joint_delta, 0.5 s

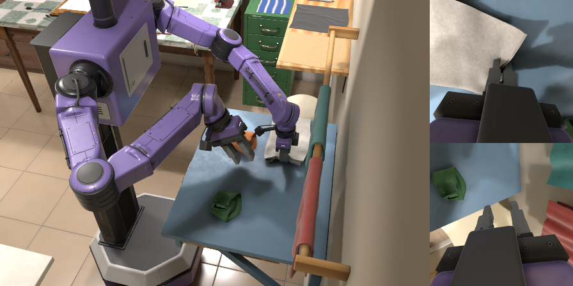R joints 78 60 103 128 -89 -101 9, 496 -188 1049, 50 0 -87, 87 0 50, 34. L joints 66 12 92 54 -87 -88 72, 591 82 798, 5 5 -100, 0 -100 -5, 9. Torso joints 811. Base. Camera 648 -963 1865, -21 69 -70, 97 26 -3

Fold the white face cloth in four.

R500499500498500500500500 L499503500499500503495496 B500500500
